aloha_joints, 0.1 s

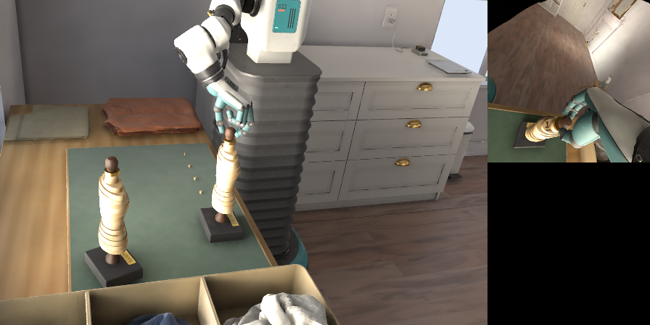R joints 60 24 65 54 -112 -60, 588 -329 307, 0 0 -100, 39 92 0, 23, tips 15 24 124, 24 62 125, 6 62 125, -10 40 66, -22 39 59. Torso joints 382. Base. Camera 1643 -700 822, -82 32 -47, 30 95 11
[1.055, 0.412, 1.130, 0.942, -1.954, -1.042, 0.24, 0.015, 0.024, 0.124, 0.024, 0.062, 0.125, 0.006, 0.062, 0.125, -0.010, 0.040, 0.066, -0.022, 0.039, 0.059, 0.382, 0.000, 0.000, 0.000]

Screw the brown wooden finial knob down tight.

[1.054, 0.412, 1.132, 0.942, -1.953, -1.039, 0.20, 0.015, 0.024, 0.124, 0.024, 0.057, 0.125, 0.006, 0.057, 0.125, -0.010, 0.040, 0.066, -0.021, 0.039, 0.059, 0.382, 0.000, 0.000, 0.000]
